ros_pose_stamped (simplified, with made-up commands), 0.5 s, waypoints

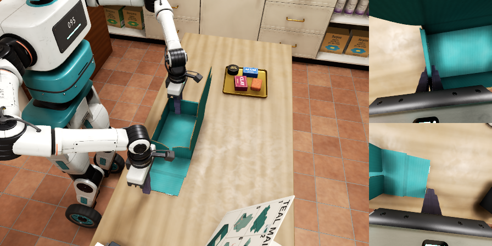R 487 -364 32, -1 0 -100, -2 -100 0, 0. L 504 33 18, 0 0 -100, -4 -100 0, 9. Base. Camera 718 -825 889, -15 66 -73, 98 21 -1
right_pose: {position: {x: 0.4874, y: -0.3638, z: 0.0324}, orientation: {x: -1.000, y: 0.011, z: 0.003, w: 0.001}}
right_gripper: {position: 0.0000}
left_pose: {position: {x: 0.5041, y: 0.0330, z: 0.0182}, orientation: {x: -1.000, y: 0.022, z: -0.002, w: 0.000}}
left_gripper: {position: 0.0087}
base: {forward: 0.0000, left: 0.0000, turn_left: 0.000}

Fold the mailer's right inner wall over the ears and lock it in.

right_pose: {position: {x: 0.4877, y: -0.3524, z: 0.0100}, orientation: {x: -1.000, y: 0.023, z: 0.002, w: 0.001}}
left_pose: {position: {x: 0.5042, y: 0.0330, z: 0.0182}, orientation: {x: -1.000, y: 0.022, z: -0.002, w: -0.001}}
left_gripper: {position: 0.0043}
base: {forward: -0.0001, left: -0.0001, turn_left: -0.001}
